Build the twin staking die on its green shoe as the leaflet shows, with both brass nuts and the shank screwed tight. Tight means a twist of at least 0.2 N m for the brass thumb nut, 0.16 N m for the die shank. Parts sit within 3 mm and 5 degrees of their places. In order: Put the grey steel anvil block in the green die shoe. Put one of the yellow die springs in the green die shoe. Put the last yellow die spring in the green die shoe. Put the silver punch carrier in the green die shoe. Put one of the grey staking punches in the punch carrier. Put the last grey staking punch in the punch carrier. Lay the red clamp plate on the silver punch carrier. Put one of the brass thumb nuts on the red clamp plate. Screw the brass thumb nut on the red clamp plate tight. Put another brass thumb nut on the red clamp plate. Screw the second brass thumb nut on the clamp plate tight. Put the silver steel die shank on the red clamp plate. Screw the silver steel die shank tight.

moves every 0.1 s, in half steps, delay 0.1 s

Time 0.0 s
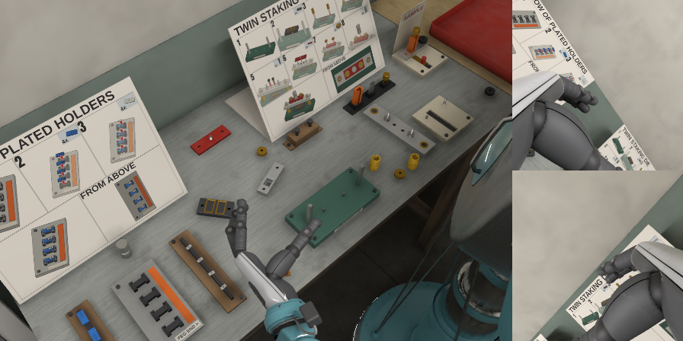C554 R583659492411495455456529585096t515488623i521606624m504606625e678680437 L503670348535487593592486464096t515512623i521394624m504394625e580680290

hold
B497504494
B488514481
B478526465
B471534453
B470536451
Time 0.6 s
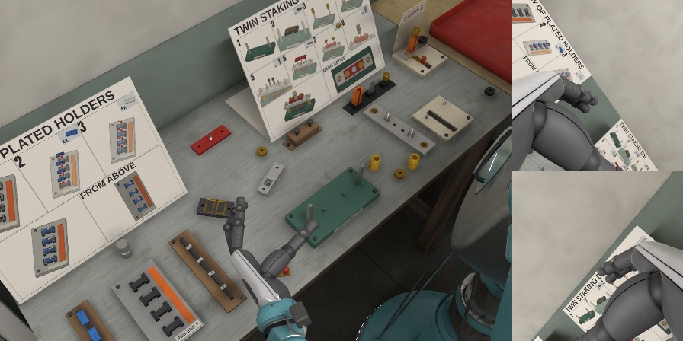C554 R592659485408495462462529588096t515488623i521606624m504606625e682680426 L502670348542487590589486457096t515512623i521394624m504394625e576680285

B475531458
B484520473
B494507489
hold
hold
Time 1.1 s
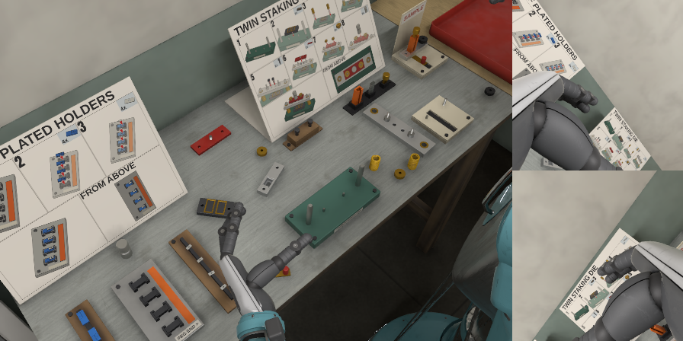C554 R605659471404495473472528592096t515488623i521606624m504606625e689680400 L500670345551487585584486447096t515512623i521394624m504394625e566680273

hold
hold
hold
hold
hold
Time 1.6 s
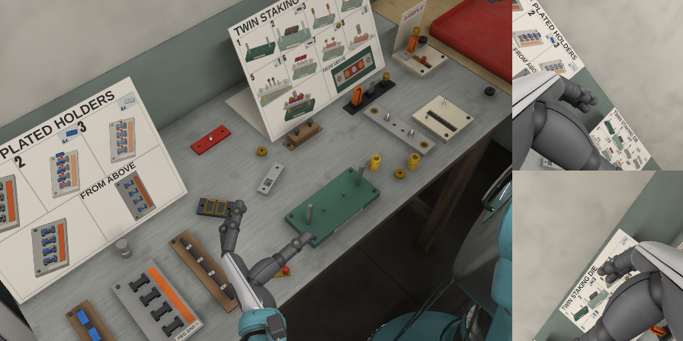C554 R605659472404495472472529592096t515488623i521606624m504606625e689680401 L500670346551487585584486448096t515512623i521394624m504394625e566680274

R500506500 L500506500
R500518500e510512503 L500518500e501516502
R500534500e515526505 L500532500e501534502
R500546500e515538505 L498544501e501544502
R498554501e509540501 L498554501e500544504
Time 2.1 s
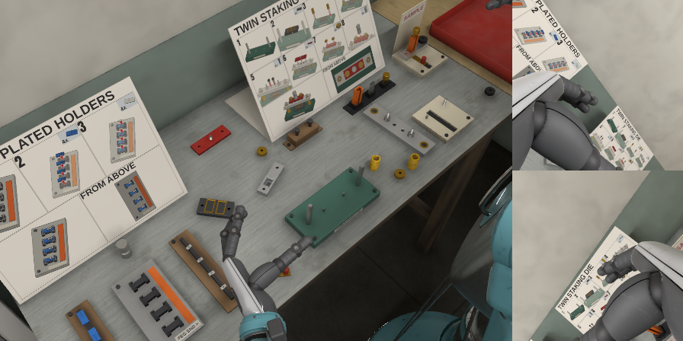C554 R605664472404495472472529592096t515488623i521606624m504606625e690683402 L500675346551487585584486448096t515512623i521394624m504394625e566683274

R498552501e507538502 L500554500e502544506
R500546500e507538502 L500546500e501542504
R500540500e507538502 L500540500e501540502
R500538500e505538502 L500538500e500540500
R500540500e506538504 L500540500e501540502
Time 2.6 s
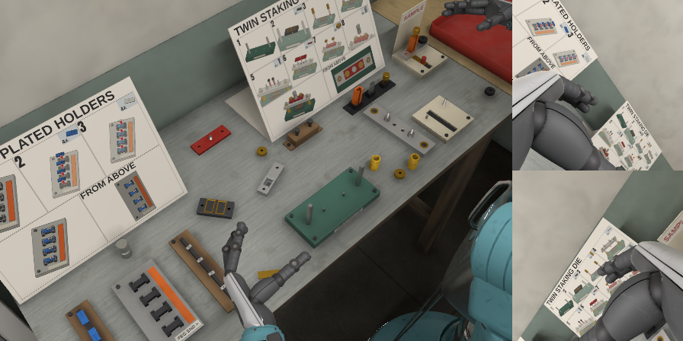C554 R605677472404495472472529592096t515488623i521606624m504606625e692693402 L500688346551487585584486448096t515512623i521394624m504394625e566695275

R500544500e507538502 L500542500e501542502
R500544500e507538502 L500544500e501542504
R500536500e508536504 L500538500e501540502
R502524499e512532508 L500526500e500538500
Re511516507
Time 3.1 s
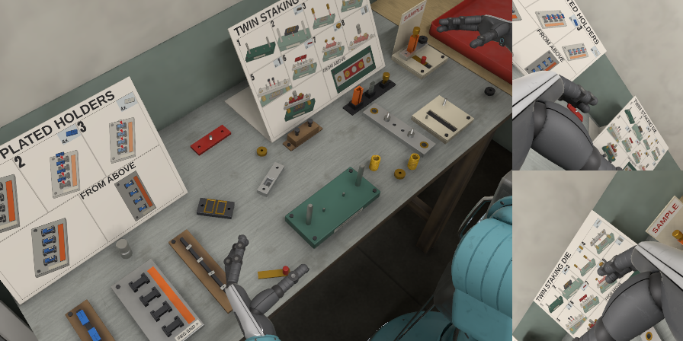C554 R605687472404495472472528592096t515488623i521606624m504606625e694703403 L500699346551487585584486448096t515512623i521394624m504394625e567706276

hold
hold
hold
L500502500
hold
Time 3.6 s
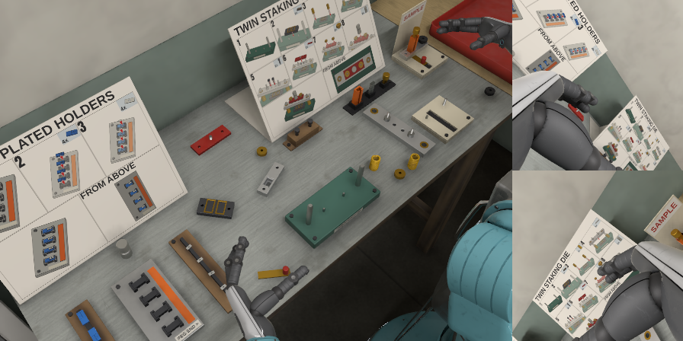C554 R605688472404495472472529592096t515488623i521606624m504606625e695705404 L500699346551487585584486448096t515512623i521394624m504394625e566708276

R492504501502502495500 L496502506498500505500t500495501i500505501m500506500
R478510504509504484500 L490506519496500512500t500489501i500511501m500511500
R460516506518508468500 L481512535490500525500t500489501i500512501m500512500
R443522508528514449500e475500541 L473520548484500542500t500487500i500512500m500512500
R429528511537518439500e438516544 L467528559478502557500t500497500i500501500m500501500
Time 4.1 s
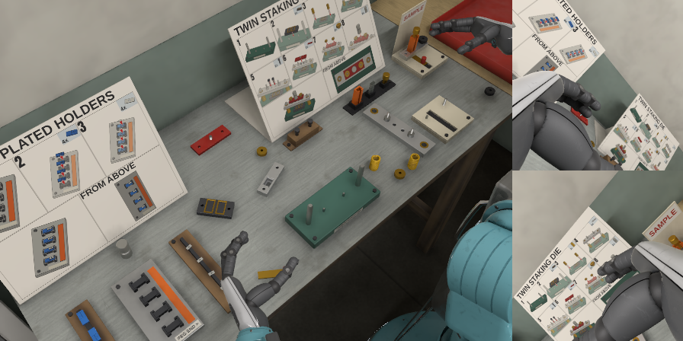C554 R599691473404513477480524595096t515488623i521606624m504606625e695704407 L498701351552498585585495448080t515501624i521406626m504405625e563709277

R416536516541520433500e403528544 L460536570474506569500t500484501i500509501m500505500
R408542517541522432500e380528540 L457540580471512577500t500496500i500503500m500504500
R408540517543524433500e371520533 L458542584469518578500i500503500
R415538512545524432500e374510523 L458544584468524574500i500501499m500504500
R426534508546524434500e384502515 L458546584466530570500t500488499i500507500m500505500
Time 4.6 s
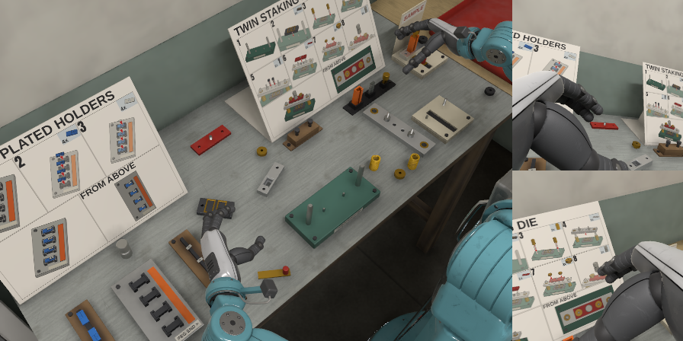C554 R577704478428568509504491600096t515488623i521606624m504606625e670710418 L487713370545551574569533435064t515492625i521413626m504412625e546710287

R442528504540520442500e405496509 L458546584463534567500t500501500i500500499m500501500
R460524502530514459500 L459548586460538566500t500502500i500499500
R477516502518508474500 L463548584458544560500
R492508501508504488500 L466548581456546555500
R499502503 L470544573456546548500
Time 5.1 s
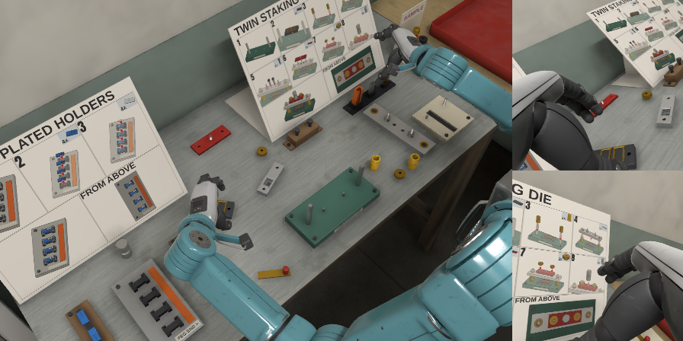C554 R567710480462584538508462592096t515488623i521606624m504606625e649709420 L476728391523591535518532407063t515492625i521414625m504414625e522703303

L474538563457544539500
L479530548464536530500
L487522533475524520500
L492516520485514512500
R499500498
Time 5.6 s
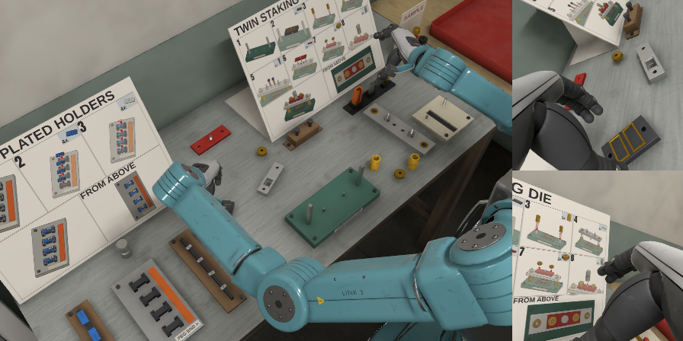C554 R567710480462584539509462592096t515488623i521606624m504606625e648709420 L469737403501600501482502402063t515492624i521414626m504414625e509689326

hold
hold
hold
hold
L503516501500496500500
L505534502500492500500
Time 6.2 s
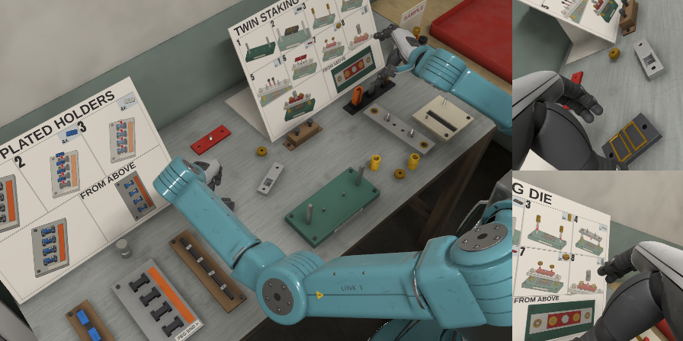C554 R567710480462584538509462592096t515488623i521606624m504606625e648709420 L469737403500600500481500402063t515492624i521414626m504414625e509688328

L507544502
L504540500500496500500
L500524500
hold
hold
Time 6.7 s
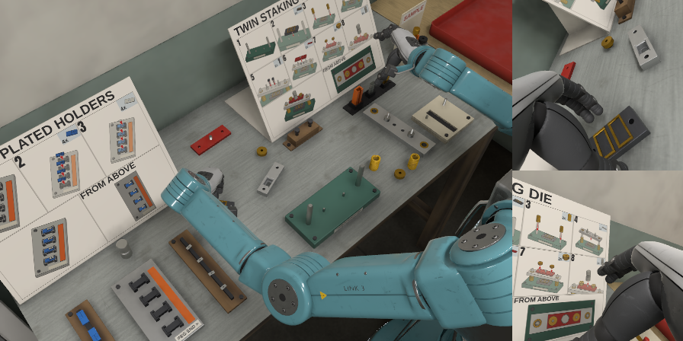C554 R567710480462584538509462592096t515488623i521606624m504606625e648709420 L470746403500600500485500401063t515492624i521414626m504414625e511691329

hold
L500502500t500499500
L500508500t500489500i500506500m500504500
L500510500t500497500i500503500m500503500
L500510500t500489499i500507499m500505499
L500510500t500503500i500500499m500501500
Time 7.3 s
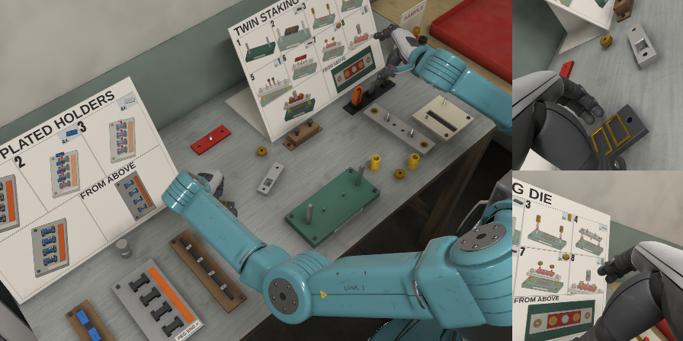C554 R567710480462584538509462592096t515488623i521606624m504606625e648709420 L470748403500600500485500401054t515487625i521417626m504416625e511691329

L500508500i500499500
L500506500
L500506500
L500506500
L500506500
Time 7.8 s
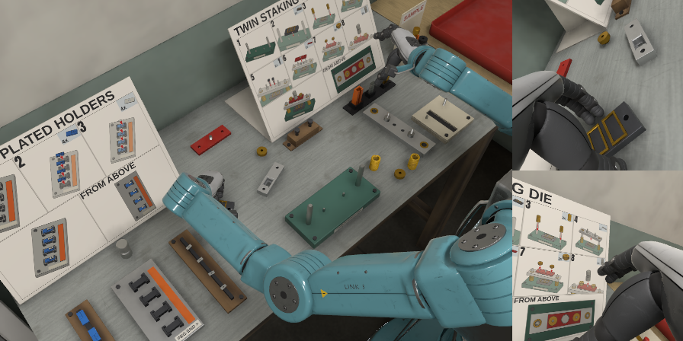C554 R567710480462584538509462592096t515488623i521606624m504606625e648709420 L470750403500600500485500401057t515489625i521417625m504417625e512691330

L500504500
L500504500
L500506500
L500508500
L500500500
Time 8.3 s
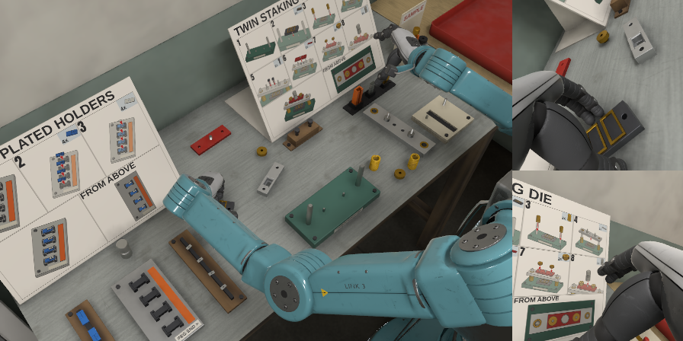C554 R567710480462584538509462592096t515488623i521606624m504606625e648709420 L470750404500600500485500401057t515489625i521417625m504417625e512691330

hold
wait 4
L500500500t500498500i500502500m500502500
L500498500t500495500i500505500m500505500
hold
Lt500495500i500505500m500505500
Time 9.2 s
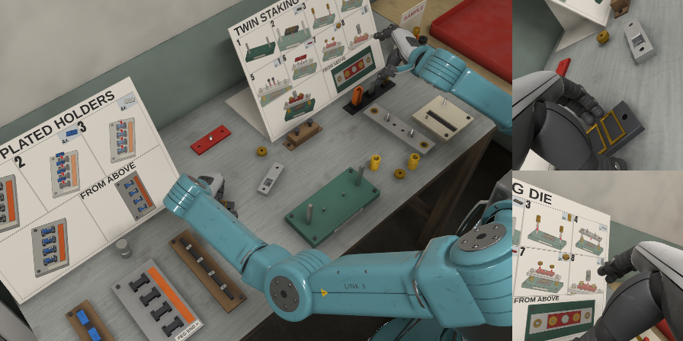C554 R567710480462584538509462592096t515488623i521606624m504606625e648709420 L470750404500600500485500401054t515488625i521419625m504419625e512691330

Lt500496500i500505500m500505500
Lt500496500i500505500m500505500
Lt500496500i500505500m500505500
Lt500496500i500499500m499500500
Lt500496500i500499500m500499500
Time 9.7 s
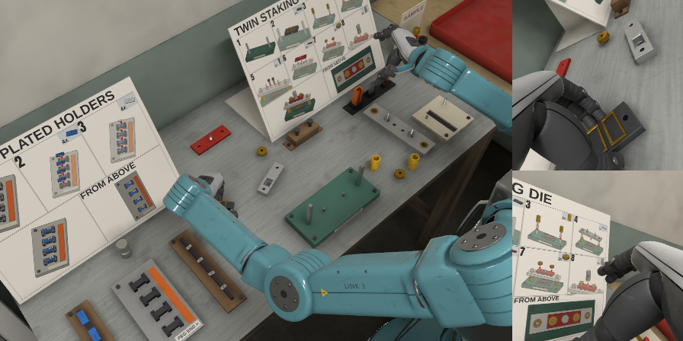C554 R567710480462584538509462592096t515488623i521606624m504606625e648709420 L470750404500600500485500401040t515482625i521426625m504426625e512691330

Lt500495500
Lt500493498i500506499m500504499
Lt501478494i499516497m500509498
Lt503466487i499524493m500514496
L503490501t504463485i499525492m501514495
L508472499t504462485i500526492m501515495
L523450500500496500500
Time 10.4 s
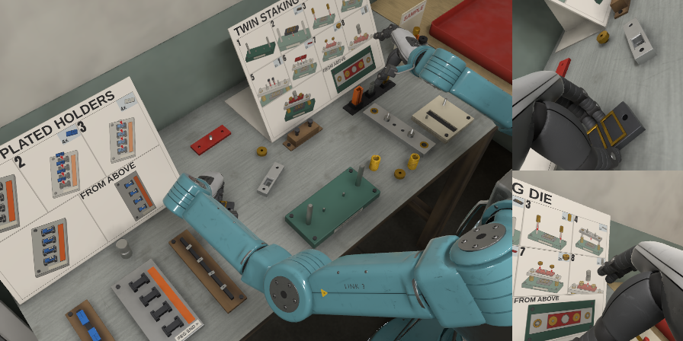C554 R567710480462584538509462592096t515488623i521606624m504606625e648709420 L470750404500600500485500401033t515476624i521428625m504427625e512691330

L551434498499490498500
L575424500501482497500
L589420499500474500500
L597422498500468500500
L602424499499466498500
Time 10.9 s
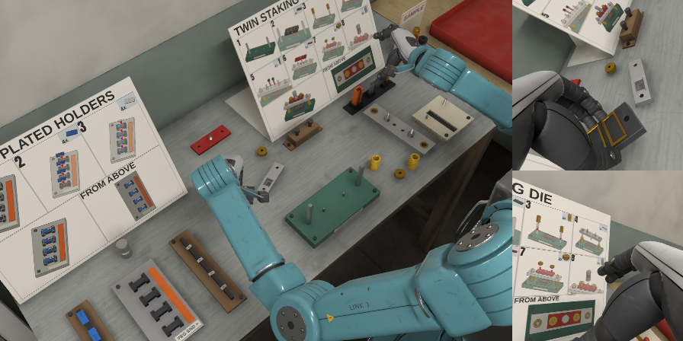C554 R567710480462584538509462592096t515488623i521606624m504606625e648709420 L484733403500600500497500400033t515477624i523429625m505428625e515697318

L606432499501466497500
L611438501502464499500e543530514
L617456499499464498500e553534527
L621474500499464498500
L613510501499464498500
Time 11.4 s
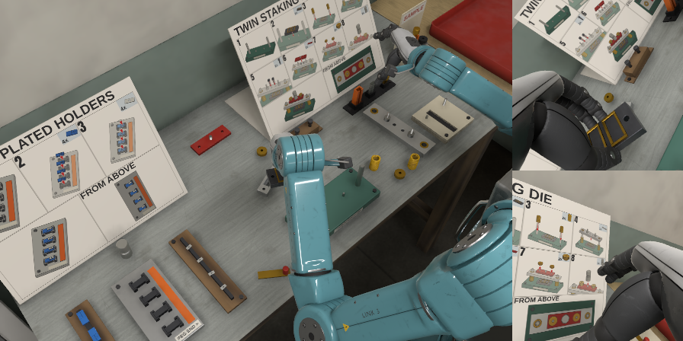C554 R567710480462584538509462592096t515488623i521606624m504606625e648709420 L513717403500600500529500404033t515477624i523429625m505428625e525705318

L596550501500464500500
L570578500500466500500
L543586501500470500500t505462484
L520578501499476498500
L508560499499484498500
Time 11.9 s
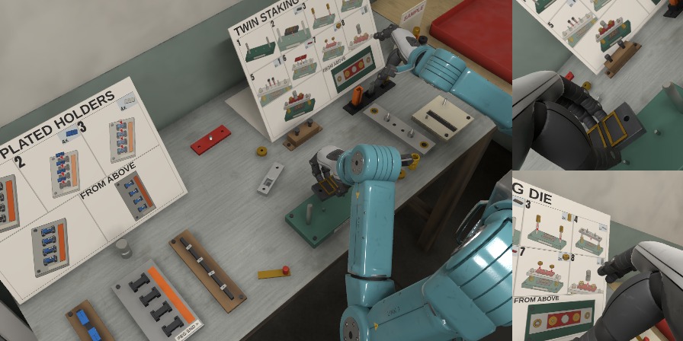C554 R567710480462584538509462592096t515488623i521606624m504606625e648709420 L535730403500600500558500418033t515477624i523429625m505428625e544713317

L502536499500492500500
L502516499
hold
hold
hold
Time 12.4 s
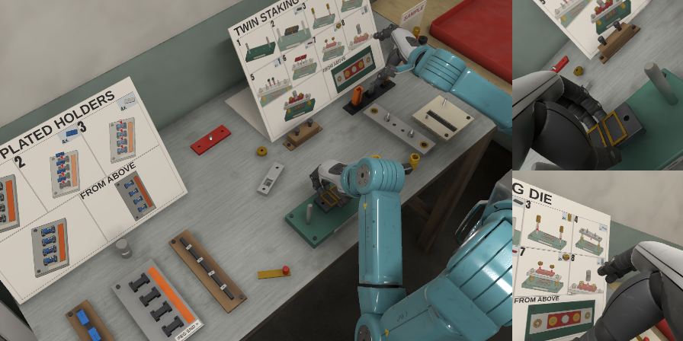C554 R567710480462584538509462592096t515488623i521606624m504606625e648709420 L536739403501600500564500423033t516477624i523429625m505427625e548715315

hold
L501500502500498500500t506462484
L505502502502494499500e496498501
L505504502503492501500e494498500
L503508501
L500508500
L500506500
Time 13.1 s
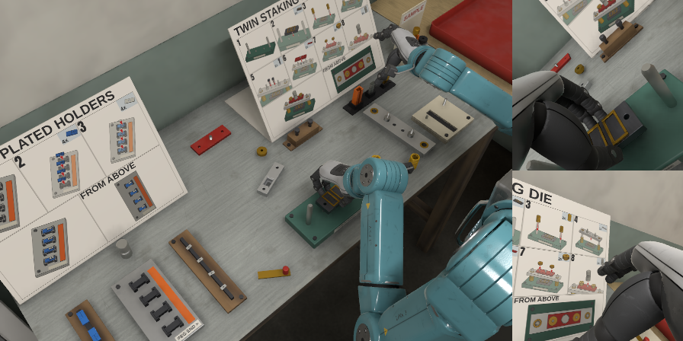C554 R567710480462584538509462592096t515488623i521606624m504606625e648709420 L536741403500600501567501426033t518477624i523428625m505428625e547715315

L500504500
L500504500
L500504500
L500506500
L500508500
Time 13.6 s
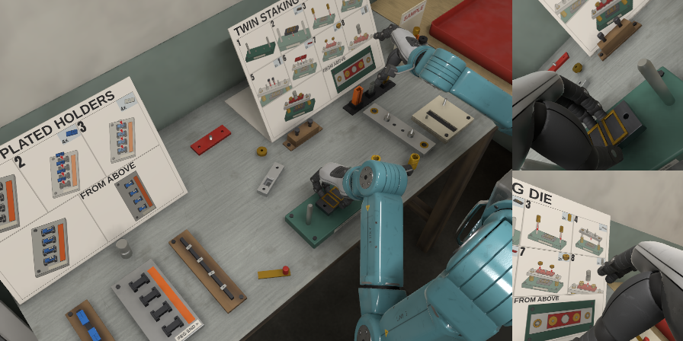C554 R567710480462584538509462592096t515488623i521606624m504606625e648709420 L536742403500600502567501426033t518477624i523428625m505428625e548715314

L500498500t503462485i497526491m500514496
hold
hold
hold
hold
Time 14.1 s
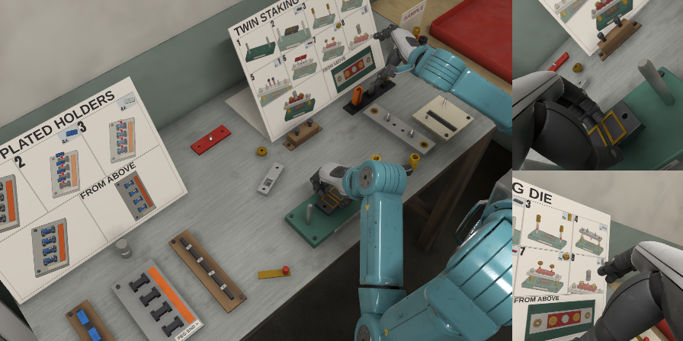C554 R567710480462584538509462592096t515488623i521606624m504606625e648709420 L536742403500600501567501426033t517477624i520428625m504428625e548715314

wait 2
L502496499
L502494499
L502492499
L500490500t502462485m500513495
hold
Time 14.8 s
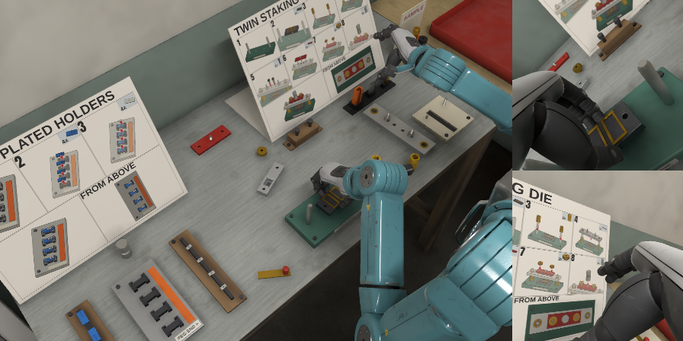C554 R567710480462584538509462592096t515488623i521606624m504606625e648709420 L537741403500600501567501426033t518477624i520428625m504428625e548715314

hold
hold
Lt501462484
hold
hold
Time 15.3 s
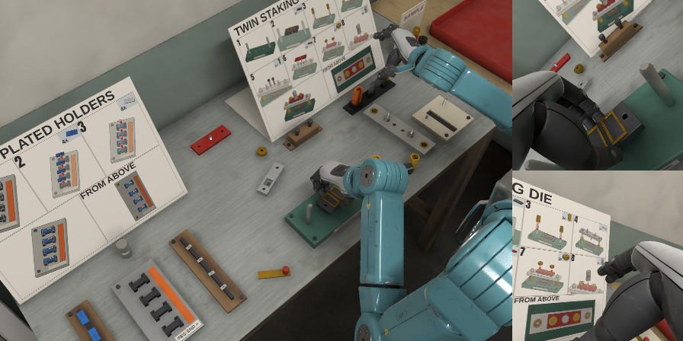C554 R567710480462584538509462592096t515488623i521606624m504606625e648709420 L537741403500600501567501426033t517477624i519428625m504428625e548715315

L500498500500506500500
L500496500500510500500t501463485i501526491
L500496500500512500500
L500496500499512498500
L500498500499508498500
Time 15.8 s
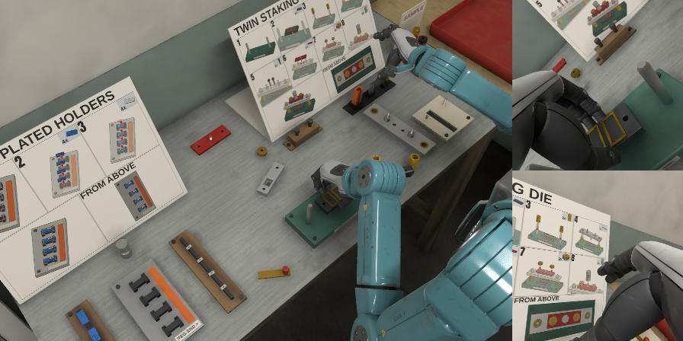C554 R567710480462584538509462592096t515488623i521606624m504606625e648709420 L537740403500600501561501421033t514477624i521429625m504428625e546714314

hold
hold
hold
hold
L502500499500494500500t505463485m500515495
L502502499501482502500
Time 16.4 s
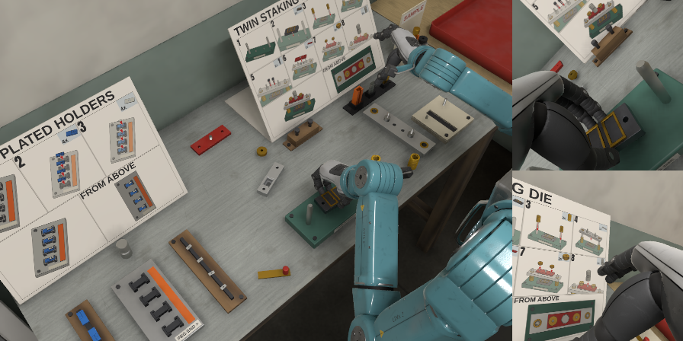C554 R567710480462584538509462592096t515488623i521606624m504606625e648709420 L537740403501600501559500420033t513477624i522429625m504427625e545714314

L504504500501480502500
L503504501
L500504500
L498504501
L500504500
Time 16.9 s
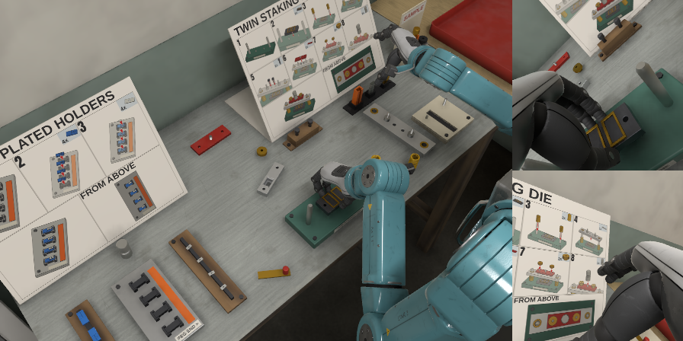C554 R567710480462584538509462592096t515488623i521606624m504606625e648709420 L537742403500600501568501426033t514477624i522429625m504427625e549715315

L500504500t506463485m501515495
L500506500
L500508500
L500508500
L500506500
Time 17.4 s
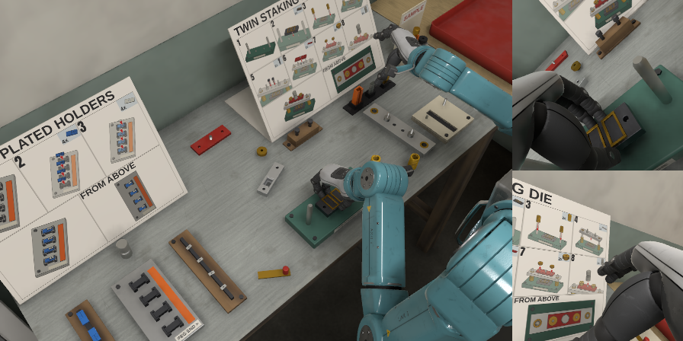C554 R567710480462584538509462592096t515488623i521606624m504606625e648709420 L537744403500600501567501426033t515477624i522429625m505427625e549715314

L500504500
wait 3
L500504500t503480495i499513497m500508498
Lt500499500i500501500m500501500
Lt500501500i500499500m500499500
L502504499t500501500i500498500m500498500
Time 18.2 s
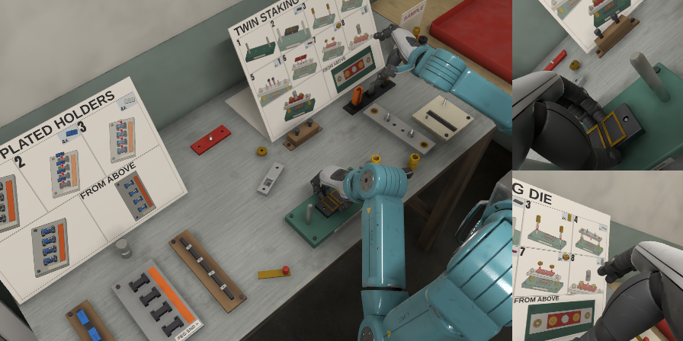C554 R567710480462584538509462592096t515488623i521606624m504606625e648709420 L537745404500600502567501426035t515478624i522428625m505427626e549715314

L502504499t500501500i500498500m500498500
Lt500502500i500497500m500497500
Lt501509500i500492500m500492500
Rm500499500 Lt501510500i500493500m500493500
Ri498500500m500485500 Lt501510500i500497500
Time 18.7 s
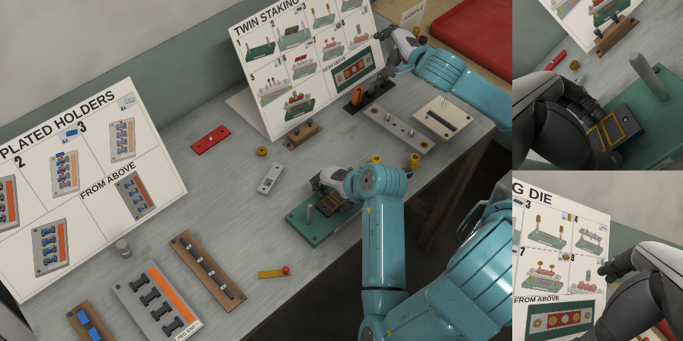C554 R567710480462584538509462592096t515488623i521606624m504606625e648709420 L537745404500600501567501426046t514483624i522422625m504421626e549715314

Ri496500500m500453485 Lt501506500m500497500
Ri495500500m501444465
Ri496500500m502456453 Lt501501500
Rm502481463 Lm499498500
Lt500499500
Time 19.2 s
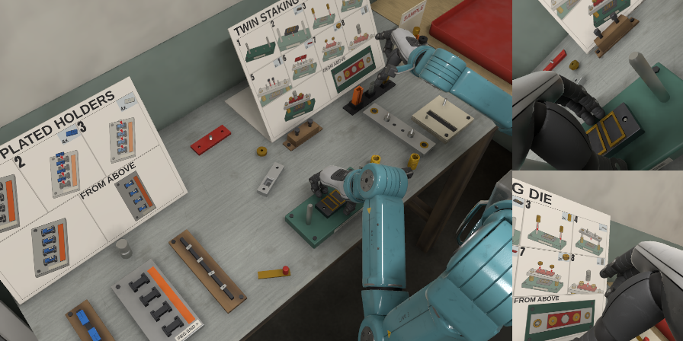C554 R567710480462584538509462592072t515488623i516605624m505546586e648709420 L537745404500600501567501426055t515489624i522420625m504418625e549715314

Lt500498500
hold
R500504489498500501500t500505501i500490501m500500499 L499490498i499501500m501500500
R502510471496500501500t500511501i500484501 L497468499t501486499i499509499m501505499
R503520445495500504500t500512501i500484501e516510481 L484440497503496503500t501475496i499516497m501509498
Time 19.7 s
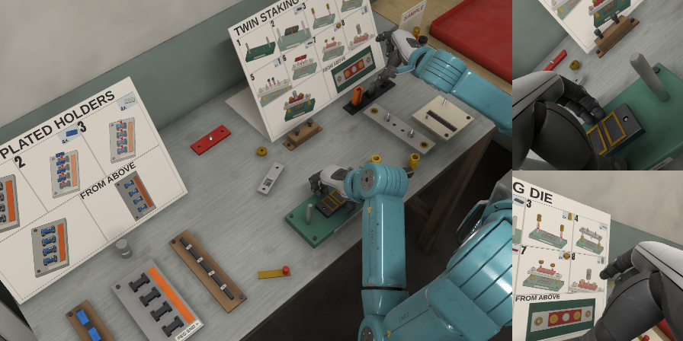C554 R567711478461584538509463592066t515490624i516599625m506544575e648709419 L537743403500600501567501426054t515488624i521421625m504417625e549715314

R506534423495502504500t500513500i500487500e526512478 L464420494509492507500t502471494i500518496m500511498
R506548406493502505500t500512500i500488500e528518460 L436412489520486514500t499508501i500492501m500500501
R505558394491502505500t500513500i500494500e528516460 L413416483536480523500
R506562389484500508500t500506500i500495500e532514458 L398428478546478528500
R507562393474496512500t500504500e533514451 L389438477551476528500
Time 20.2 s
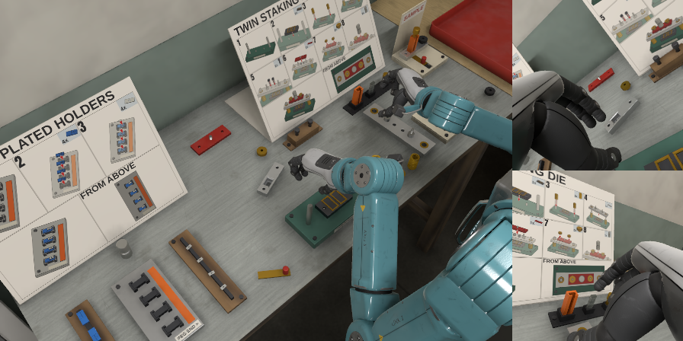C554 R568722455458585533511469594037t515510624i516581625m506544574e654713411 L521723401487597520574523437043t515481624i521423625m504422625e544714312

R507560404467494514500t500503500e536514448 L384446479547476523500
R506552419466492517500t500503500 L380454481534476517500
R503544439470494516500t499500500i500499500 L376462482519476510500e462484495
R502534459478496510500t500507499i500491499m500500499 L373468485503474503500e447480519
R499522475489498504500t500502500i499500500m500499500 L380478487497474499500
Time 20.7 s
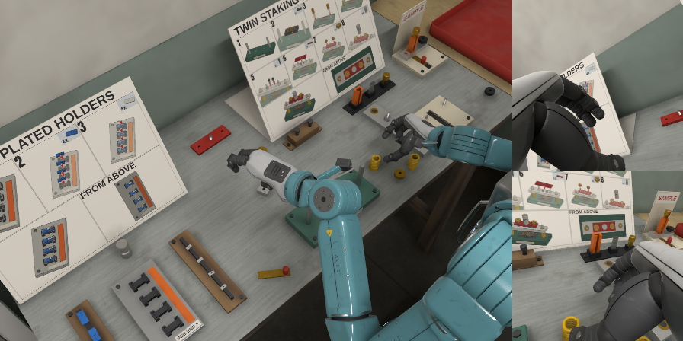C554 R569736433446583508509497600033t515513624i516578625m506544574e664716399 L489709397465584542579550465049t515485624i521421625m504421625e537711301

Rt500507500i500495500m500500499 L393492488497476499500
Rt500499501i500504501m500500501 L420508491498480501500
Ri500503500 L451522495503486503500
Rt500497500 L478524498
L493516498
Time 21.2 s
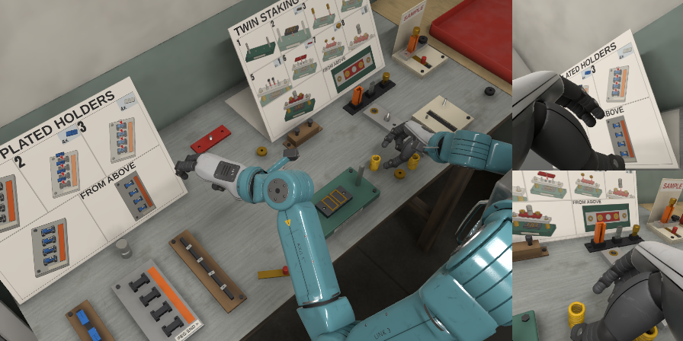C554 R569738430445583505508500600029t515516625i515577625m506544575e665716398 L467710394459584535584550479049t515485624i521421625m504421625e530708307

R500500500
hold
hold
hold
R491516505498500501500t500506500i500495500
R485530510
